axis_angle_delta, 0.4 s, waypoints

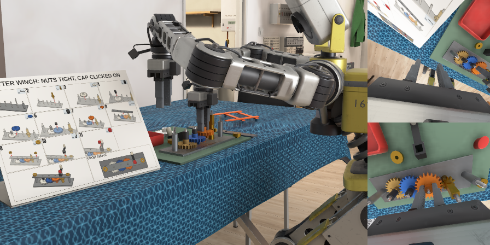R 423 0 65, 0 0 -100, -22 -98 0, 19. L 440 257 180, 1 0 -100, 4 -100 0, 41. Base. Camera -129 1415 367, 40 -90 -19, -92 -40 0

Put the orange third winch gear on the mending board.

right position: 0.0 0.0 2.7; rotation: -0.46 0.55 -0.70 0.7; gripper: 0.0
left position: 0.0 -1.0 0.2; rotation: 0.03 0.81 -0.58 0.5; gripper: 3.2
base: -0.1 0.0 0.0
